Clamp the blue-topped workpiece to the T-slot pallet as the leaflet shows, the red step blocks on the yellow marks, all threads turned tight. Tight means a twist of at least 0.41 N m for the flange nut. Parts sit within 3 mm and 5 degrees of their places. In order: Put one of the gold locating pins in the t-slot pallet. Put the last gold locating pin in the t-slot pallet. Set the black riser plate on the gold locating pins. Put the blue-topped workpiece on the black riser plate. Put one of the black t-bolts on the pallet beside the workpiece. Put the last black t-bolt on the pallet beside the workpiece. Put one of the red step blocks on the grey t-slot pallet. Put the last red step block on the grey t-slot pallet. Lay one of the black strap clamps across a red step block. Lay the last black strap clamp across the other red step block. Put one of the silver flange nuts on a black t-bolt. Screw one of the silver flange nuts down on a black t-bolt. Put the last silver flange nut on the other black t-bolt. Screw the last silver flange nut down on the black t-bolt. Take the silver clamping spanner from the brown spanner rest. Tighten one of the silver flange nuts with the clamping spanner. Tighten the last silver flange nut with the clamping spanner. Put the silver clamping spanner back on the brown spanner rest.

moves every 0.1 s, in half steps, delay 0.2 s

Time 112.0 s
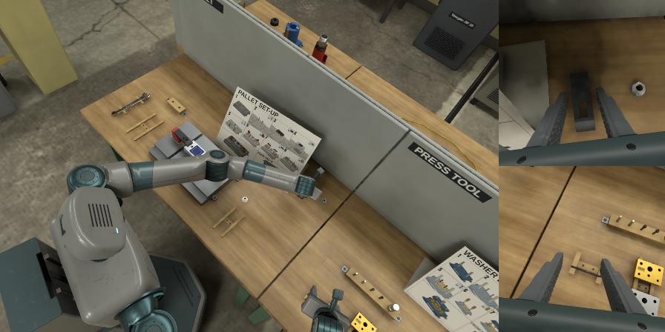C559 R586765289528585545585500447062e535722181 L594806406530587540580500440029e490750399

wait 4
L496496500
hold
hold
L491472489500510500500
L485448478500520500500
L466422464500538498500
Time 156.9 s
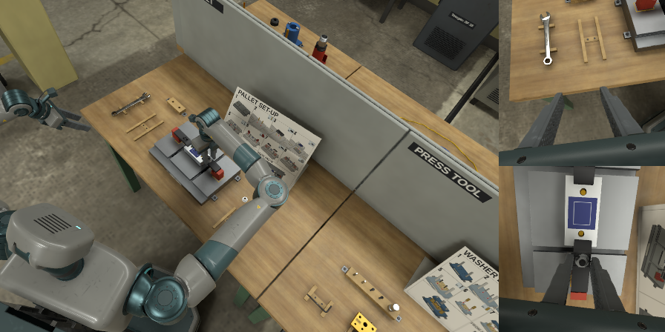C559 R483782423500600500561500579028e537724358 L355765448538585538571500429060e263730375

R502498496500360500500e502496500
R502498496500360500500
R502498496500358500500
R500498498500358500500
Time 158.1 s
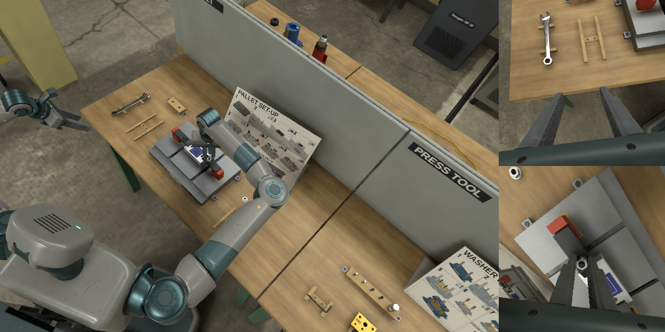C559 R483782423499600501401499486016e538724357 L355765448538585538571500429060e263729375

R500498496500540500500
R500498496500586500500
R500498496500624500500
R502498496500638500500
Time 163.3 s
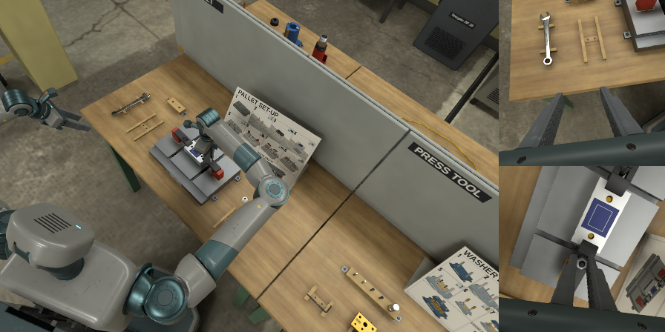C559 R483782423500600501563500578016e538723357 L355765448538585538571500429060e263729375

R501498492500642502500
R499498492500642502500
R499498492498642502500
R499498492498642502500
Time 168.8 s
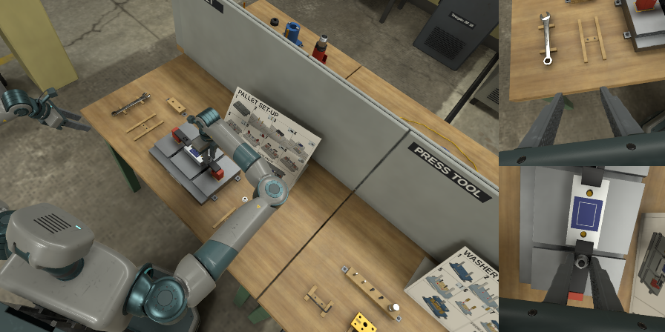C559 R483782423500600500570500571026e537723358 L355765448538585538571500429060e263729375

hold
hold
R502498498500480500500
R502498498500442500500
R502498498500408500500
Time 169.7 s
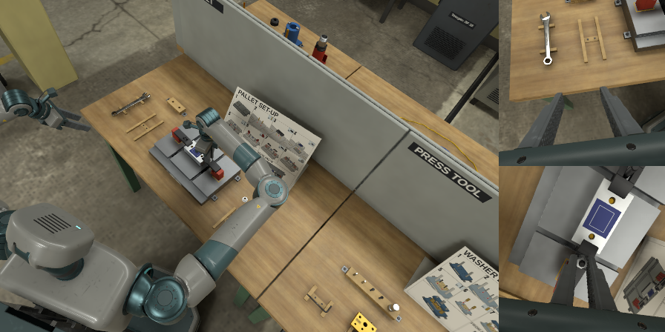C559 R483782423500600500525500597016e537723358 L355765448538585538571500429060e263729375

R500500498500380500500
R500500498500406500500
R500500496500454500500
R500500496500492500500
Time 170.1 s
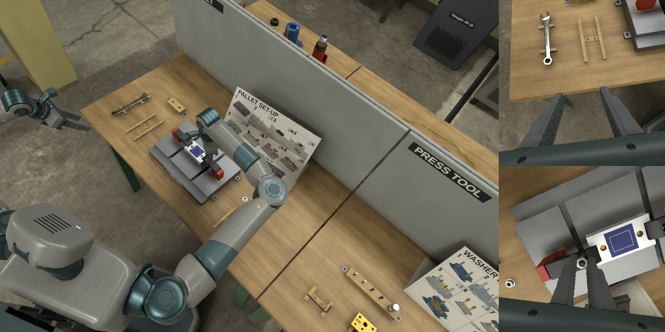C559 R483782423500600500452500588016e537723358 L355765448538585538571500429060e263729375

hold
R499500496
R499500494498502502500
hold
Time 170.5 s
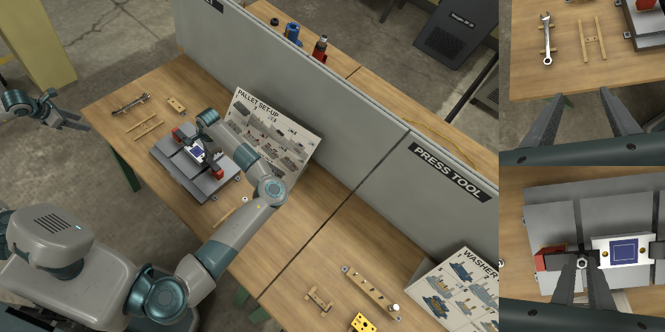C559 R483782423500600500449500586016e537723358 L355765448538585538571500429060e263729375

R499500494
R499500494
R497500494498500502500
hold
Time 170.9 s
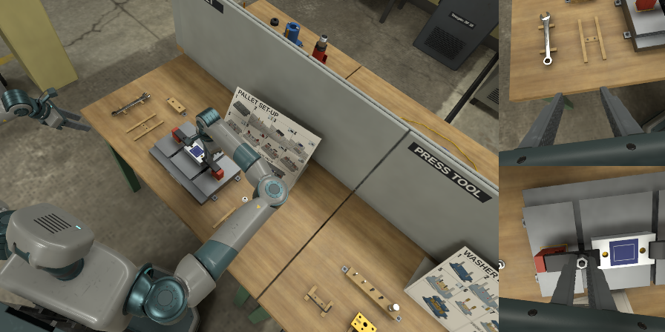C559 R483782423499600500449500586016e537724358 L355765448538585538571500429060e263729375

hold
hold
hold
R500500496502500500500
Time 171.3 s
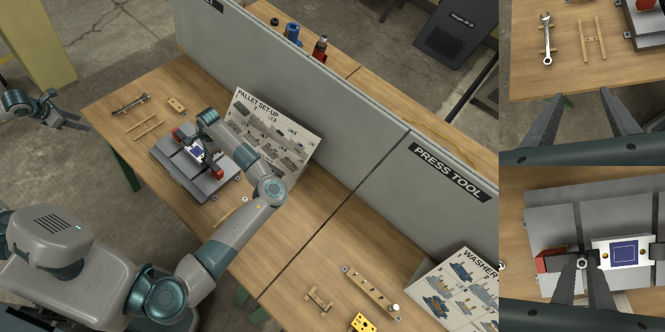C559 R482782423499600499449500586016e537724358 L355765448538585538571500429060e263729375

hold
R500500498502508498500
R500500498502544498500
R500500498500584500500
R500500498500614500500
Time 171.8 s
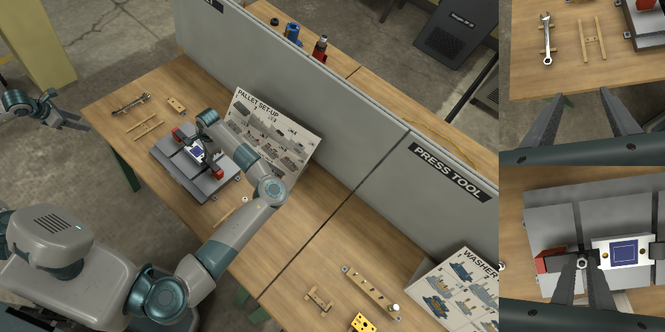C559 R482782423500600500455500589016e537724358 L355765448538585538571500429060e263729375

R500500496500628502500
R500500496500632500500
R502500496500632500500e500498500
R500500498500632500500
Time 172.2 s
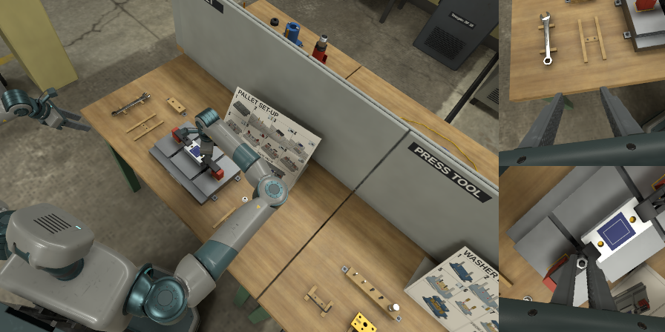C559 R482782423500600500522500597016e537724358 L355765448538585538571500429060e263729375

R500500498500632500500
R500500498500632500500
R500500498500630500500
R500500498500630500500
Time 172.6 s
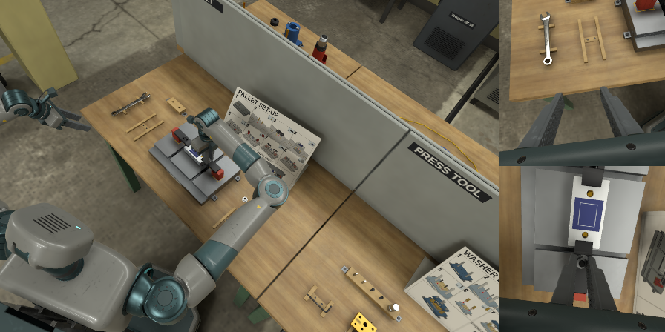C559 R482782423500600500584500554016e537723358 L355765448538585538571500429060e263729375

R500500498500630500500
R500500498502632500500
R500500498502632500500
R502500498500632500500
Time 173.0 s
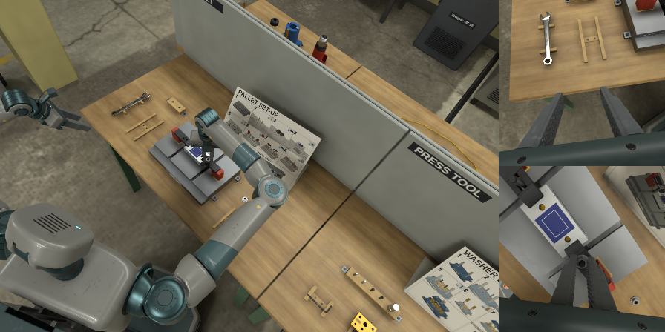C559 R482782423500600500596500472016e537724358 L355765448538585538571500429060e263729375

R502500498500624502500
R502500498500590500500
hold
R502500496500518500500
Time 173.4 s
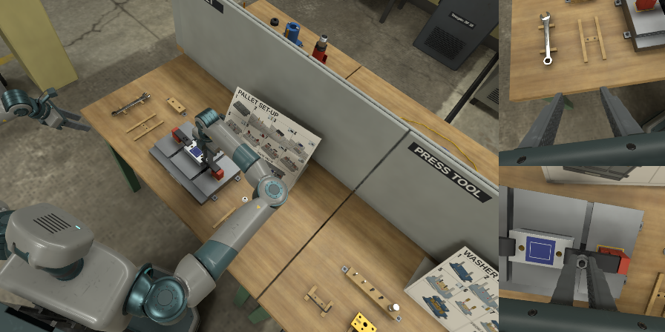C559 R482782423500600500563501422016e537725358 L355765448538585538571500429060e263729375

hold
hold
R502500496500532500500e498492504
R502500496500556500500
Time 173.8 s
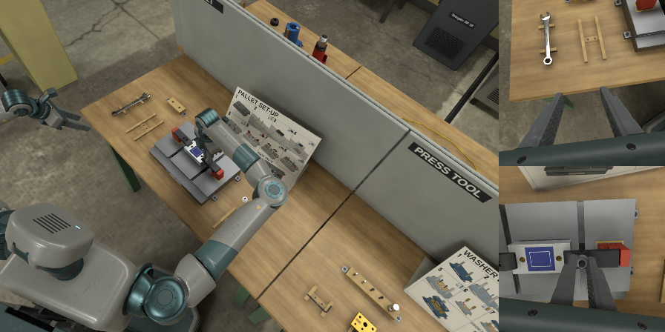C559 R482782423499600500557501418016e537725358 L355765448538585538571500429060e263729375

R502500496500554500500
hold
hold
hold
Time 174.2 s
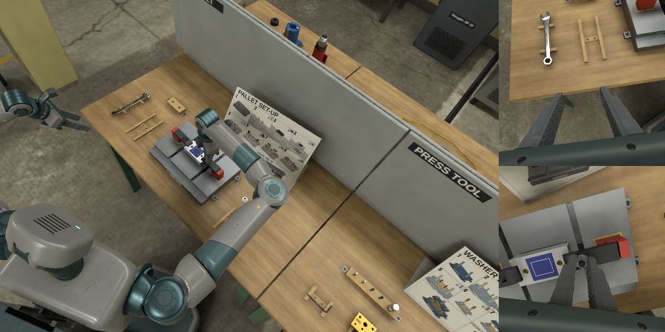C559 R482782423499600501535501406017e537724358 L355765448538585538571500429060e263729375

hold
R502498496500502500513
hold
R500498498
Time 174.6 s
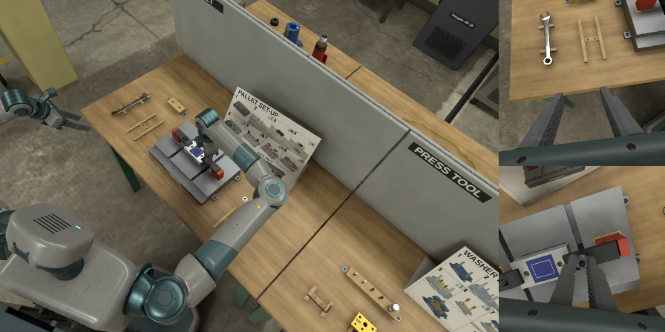C559 R482782423500600500534501406031e538724357 L355765448538585538571500429060e263729375

hold
R500494498
R500478498500496500500
R502460496500488500500
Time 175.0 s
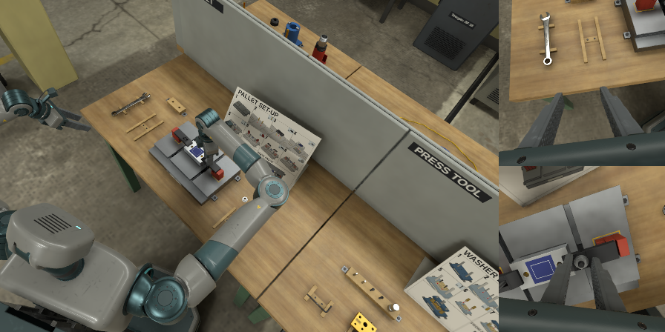C559 R482782423500600500534500406030e537723358 L355765448538585538571500429060e263729375

R505454495500468500500
R507460491500446500526
R514470488500430500500
R518478486500424500500
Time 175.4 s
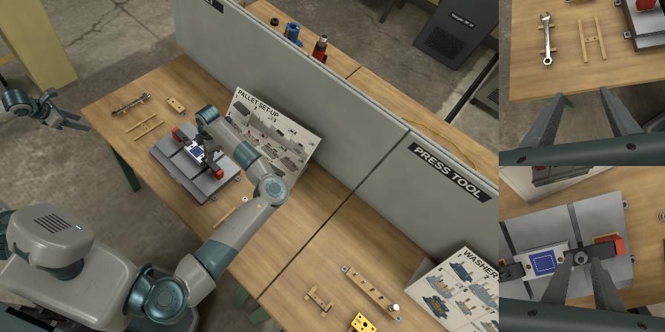C559 R483775422500600500552500415030e537720357 L355765448538585538571500429060e263729375

R520484482500422500500
R523490481500422500500
R523494479500420500500
R525496479500420500500
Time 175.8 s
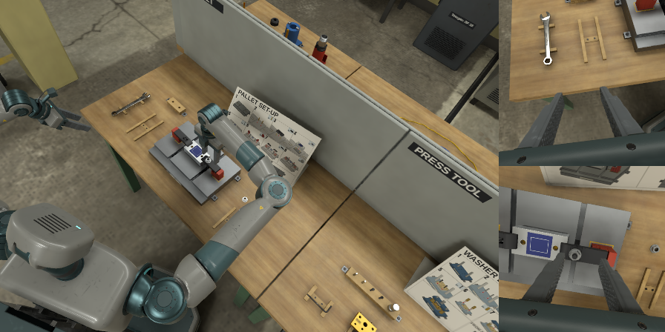C559 R486772420500600500585500447056e540719355 L355765448538585538571500429060e263729375

R527500477500420500500
R527502477500422500500
R527504477500422500500
R529504477500422500500
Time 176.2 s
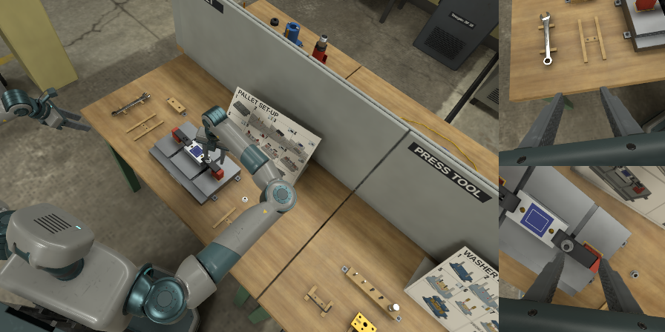C559 R491773416500600500600500491056e543720352 L355765448538585538571500429060e263729375

R529506475500420500500
R529508475500420500500
R529510473500420500500
R529512473500422500500
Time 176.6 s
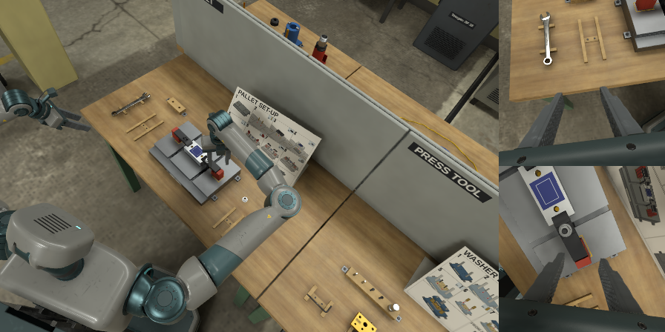C559 R495774413500600500593500537056e547721348 L355765448538585538571500429060e263729375

R531512474500422500500
R531514474500422500500
R531514476500420500500
R531516476500420500500
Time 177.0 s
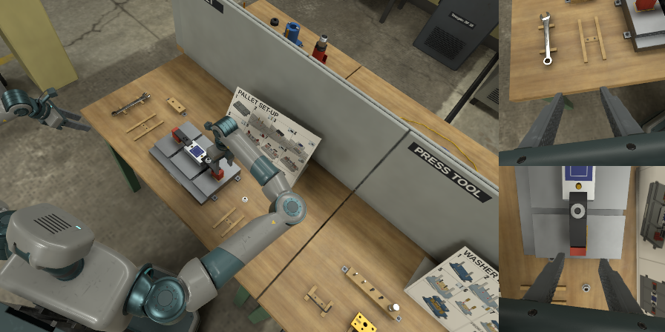C559 R500776409500600500571500571056e551723343 L355765448538585538571500429060e263729375

R531518474500420500500
R531520474500422500500
R534520472500422500500e520506470
R531520474500420500500
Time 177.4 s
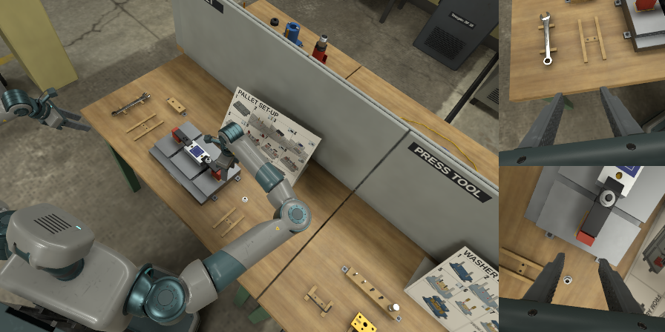C559 R505779405500600500531500595056e555725338 L355765448538585538571500429060e263729375

R534522472500420500500
R534524472500420500500
R534526472500422500500
R533528474500422500500
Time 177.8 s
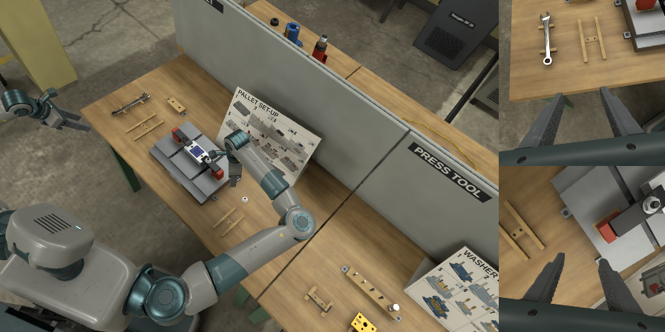C559 R511784400500600500479500598056e559727332 L355765448538585538571500429060e263729375

R533530474500422500500
R534530472500420500500
R534534472500420500500
R534536472500420500500
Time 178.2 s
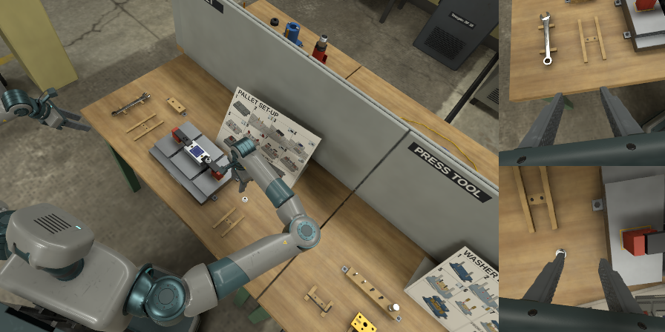C559 R517789396500600500437500578056e562729325 L355765448538585538571500429060e263729375

R534540472500422498500
R531542474500424498500
R527542475500434500500
R522534483500448500500
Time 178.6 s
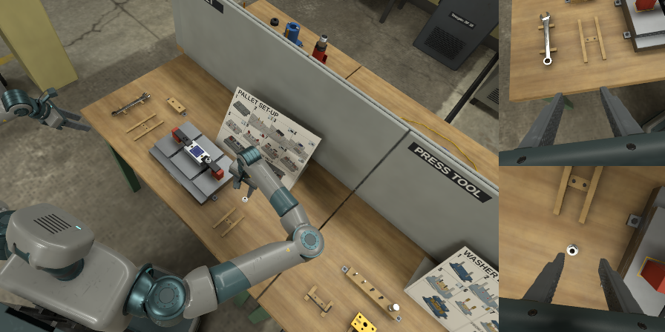C559 R522796392500600500409500542056e565732319 L355765448538585538571500429060e263729375

R514524486500468500500
hold
hold
R500498498
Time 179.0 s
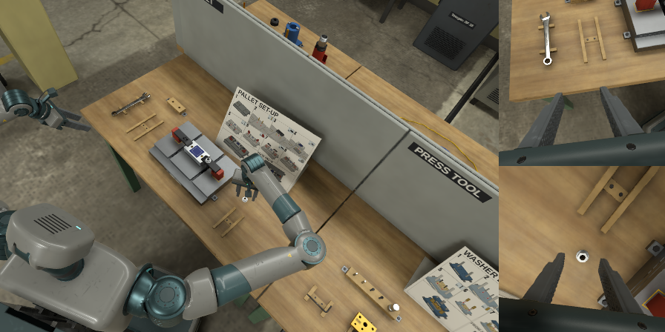C559 R524800390500600500403500524056e566734316 L355765448538585538571500429060e263729375

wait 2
R500500500500514500479
R500504500500526500500e497498508
R498506500500538500500
R498508498500542500500
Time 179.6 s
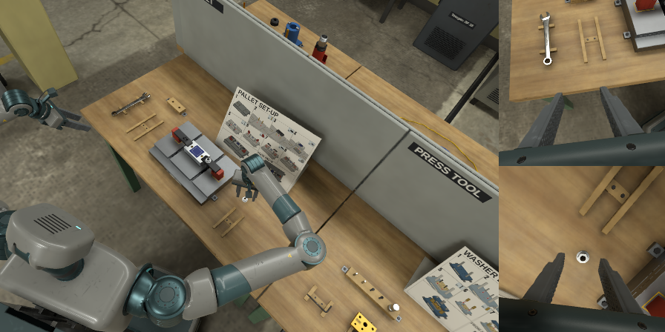C559 R524800390500600500405500530035e566734316 L355765448538585538571500429060e263729375

R498510498500544500500
R500514498500544500500
R500522500500534500500
R500530500500522500500
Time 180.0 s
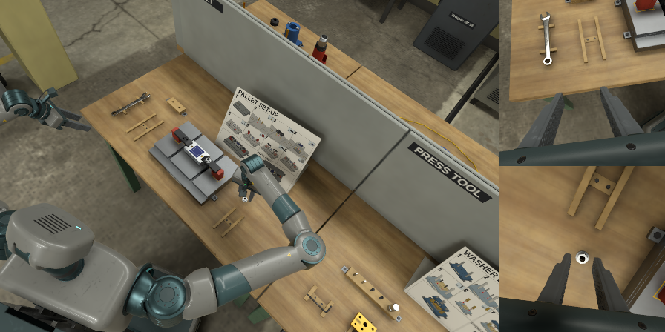C559 R524802390500600500415500553035e566735316 L355765448538585538571500429060e263729375

R500526498
hold
hold
R500500498500500500465
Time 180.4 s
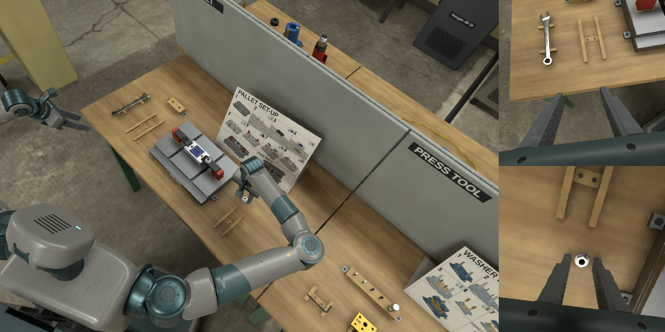C559 R524806391500600500421500561035e565737316 L355765448538585538571500429060e263729375

R500498498
hold
hold
hold
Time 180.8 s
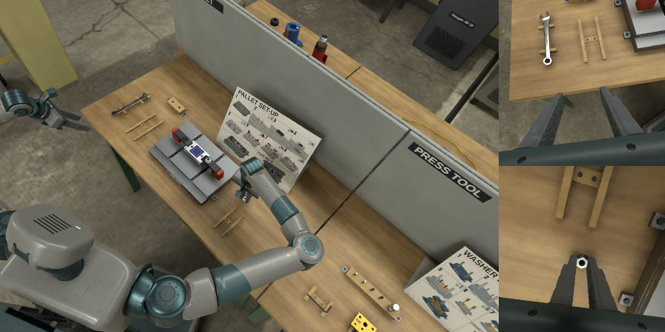C559 R524807391500600499421500561016e565737316 L355765448538585538571500429060e263729375

hold
R498472498
R496446501500496500500
R482416514500490500500
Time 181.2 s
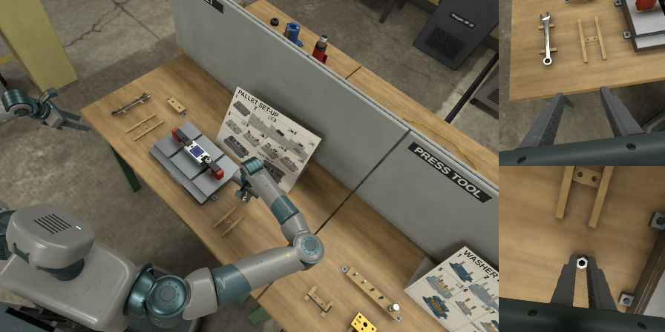C559 R524805391500600500421500561016e565737316 L355765448538585538571500429060e263729375

R464402530500482500500
R446402548500478500500
R432410560500476500500e459458588
R421422569500474500500e450456597
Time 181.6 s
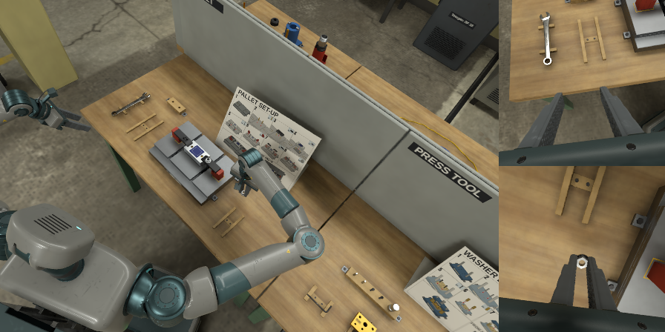C559 R518789396500600500415500553016e563731323 L355765448538585538571500429060e263729375

R414432574500474500500
R410444578502474500500
R408450579502474500500
R405458581502476500500
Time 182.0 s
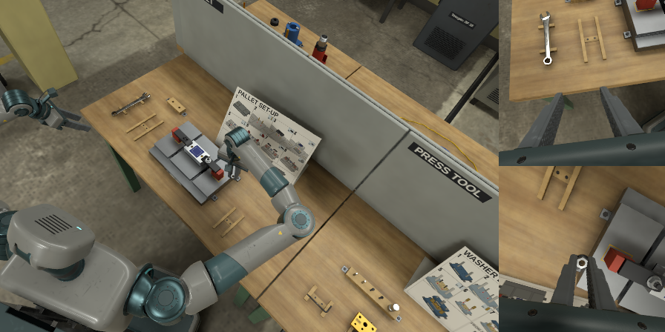C559 R503778409500600499408500539016e554724339 L355765448538585538571500429060e263730375

R405462583502476500500
R403468585502474500500
R403472585502474500500
R403478585502474500500
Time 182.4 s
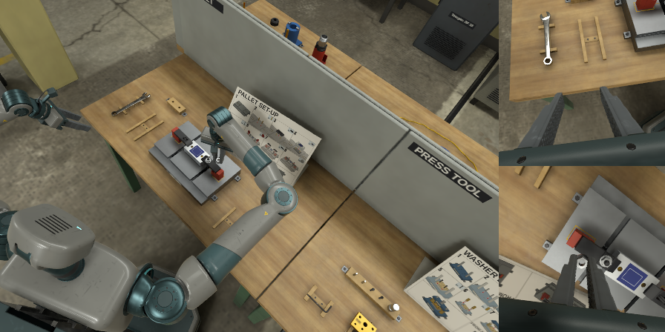C559 R487772424500600499403500525016e540720355 L355765448538585538571500429060e263730375

R403482585502474500500
R403486587502472500500
R403490587502472500500
R407500583504470500500
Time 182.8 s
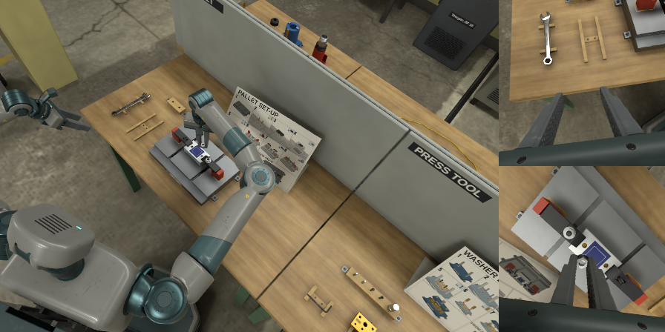C559 R472770437500600499401500511016e521717369 L355765448538585538571500429060e263730375

R414512576504470499500
R439528555504474499500
R464538532502482498500
R488532513502490500500
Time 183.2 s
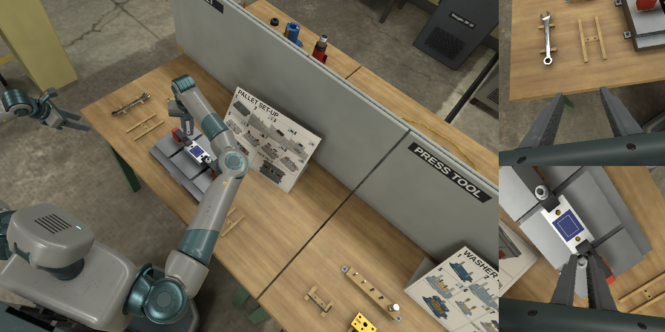C559 R456772451500600499400500493016e501716378 L355765448538585538571500429060e263730375

R500518502
hold
hold
hold
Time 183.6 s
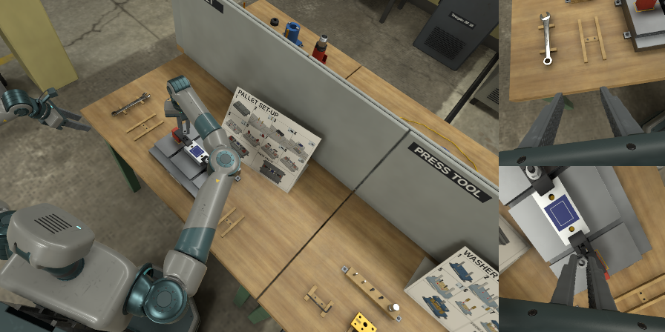C559 R456775452500600500401500490016e499718379 L355765448538585538571500429060e263730375

hold
R501500488 Le500492500
R503504478
R503508476
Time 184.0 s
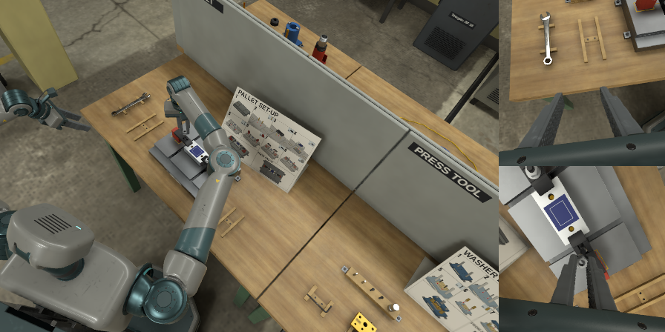C559 R455775452500600500401500490016e499718379 L355765448538585538571500429060e263730375

R502514480
R501514490
R500512496
R500508496
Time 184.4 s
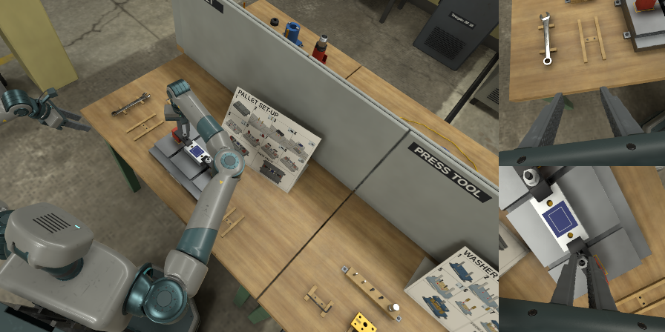C559 R456778449500600500401500490016e502719378 L355765448538585538571500429060e263729375

R500502496
hold
hold
hold
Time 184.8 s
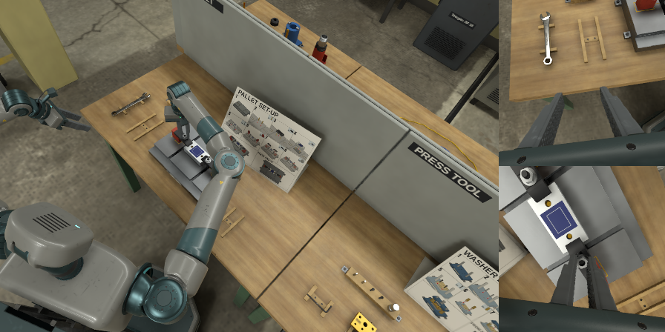C559 R455779449500600500401500490016e502720378 L355765448538585538571500429060e263729375

R500502498
R500506498
R500510496
R502510496500508500500
R502506496500546500500
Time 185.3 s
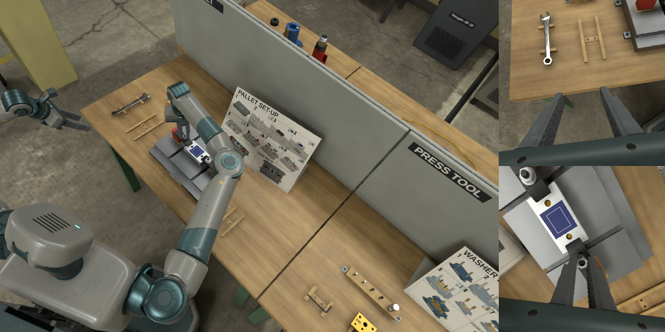C559 R455780449500600500401500490016e502720378 L355765448538585538571500429060e263729375

R502502496500590500500
R502500496502624500500
R500500496502636500500
R500500496502640500500
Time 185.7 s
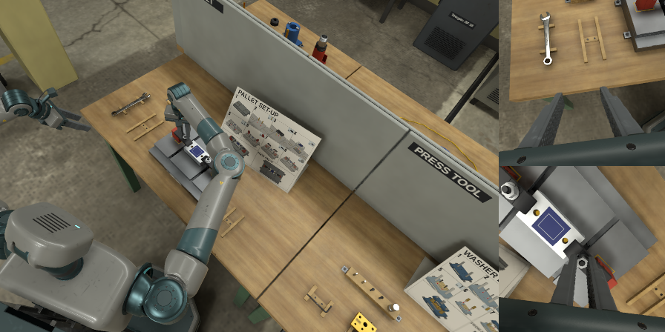C559 R456781449500600500408500540016e502721378 L355765448538585538571500429060e263729375

R500500498500642502500
R500500498500642502500
R500500498500642502500
R500500496502642500500
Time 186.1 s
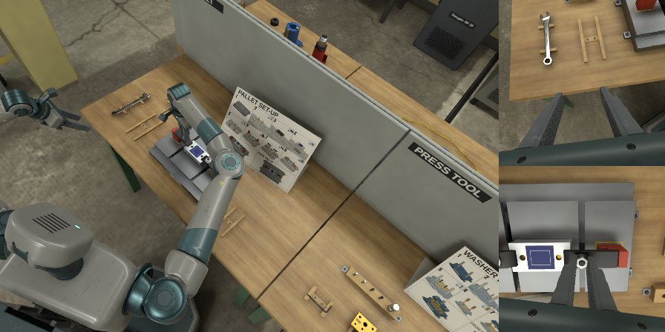C559 R456781449500600500458500591016e502721378 L355765448538585538571500429060e263729375

R500500496502642500500
R500500496502640500500
R500500498502640500500e496512501
R500500498500642500500
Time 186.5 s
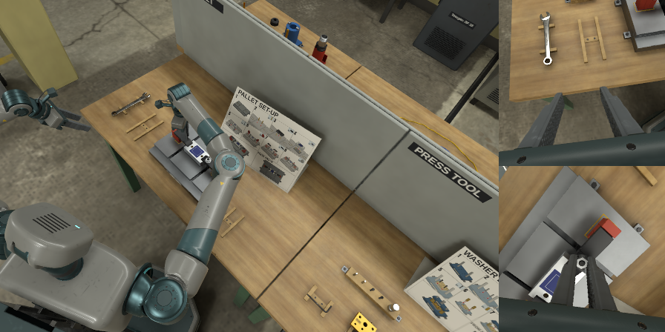C559 R456781449500600500539500592016e503722378 L355765448538585538571500429060e263729375

R500500498500642500500
R500500498502642500500
R500500498502642500500
R500500498502642500500
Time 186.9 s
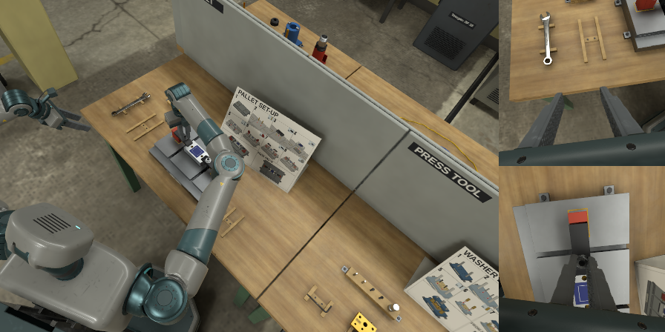C559 R456781449500600499594500533016e502723378 L355765448538585538571500429060e263729375

R500500498502642500500
R500500498500640500500
R500500498500640500500
R500500498500642500500e492516501
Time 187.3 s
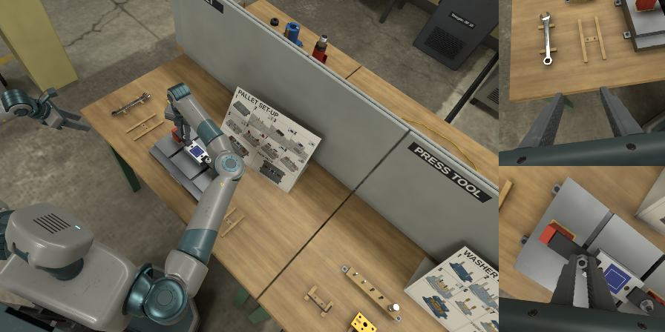C559 R455781449500600500583500444016e502724378 L355765448538585538571500429060e263729375

R500500498502642500500
R500500498502642500500
R500500498500642500500
R500500498500638500500
